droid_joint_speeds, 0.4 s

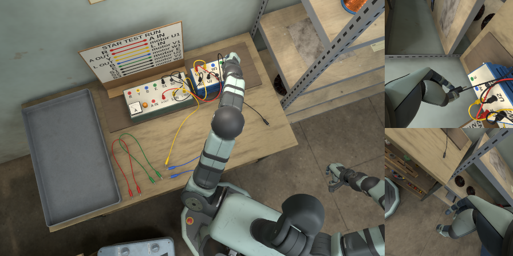R joints 143 36 6 129 18 1 -54, 382 -256 971, -29 -16 -94, 80 49 -33, 17, tips 12 19 104, 13 60 105, 6 36 62, -8 34 55. L joints 144 2 -10 100 7 -2 -37, 592 343 1117, 7 53 -84, -97 25 8, 2, tips 14 -29 104, 13 -48 106, 6 -38 52, -8 -36 47. Torso joints 814. Base. Camera 39 218 2268, 21 11 -97, 44 -90 0

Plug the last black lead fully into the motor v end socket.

[0.00, 0.00, 0.00, 0.01, 0.00, 0.01, 0.00, 0.80, 0.000, 0.000, 0.000, 0.000, 0.000, 0.000, 0.000, 0.000, 0.000, 0.000, 0.000, 0.000, -0.61, -0.21, 0.02, 0.00, 0.46, 0.75, 0.43, 1.00, 0.001, -0.010, -0.005, 0.002, 0.010, -0.005, 0.000, 0.000, 0.000, 0.000, 0.000, 0.000, 0.000, 0.000, 0.000, 0.000]
